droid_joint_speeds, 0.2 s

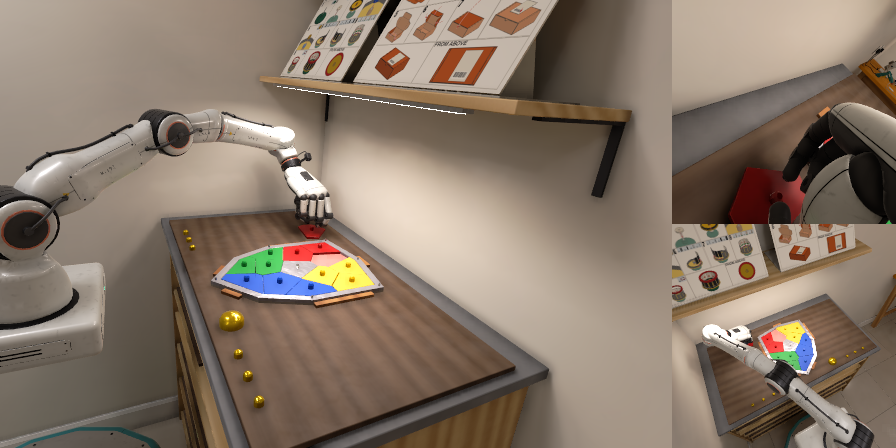R joints -28 59 43 -71 103 71, 778 224 35, 1 -4 -100, 37 -93 4, 14, tips 24 42 154, 25 92 157, 9 62 106, -14 57 94, -30 55 85. Torso joints 462. Base. Camera 254 -886 482, 46 83 -33, 89 -45 9

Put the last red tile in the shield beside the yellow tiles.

[0.00, -0.01, 0.03, 0.02, -0.04, 0.04, 0.91, 0.000, 0.012, 0.000, -0.001, -0.006, 0.001, 0.000, 0.000, 0.000, 0.000, 0.000, 0.000, 0.000, 0.000, 0.000, 0.000, 0.000, 0.000, 0.00]
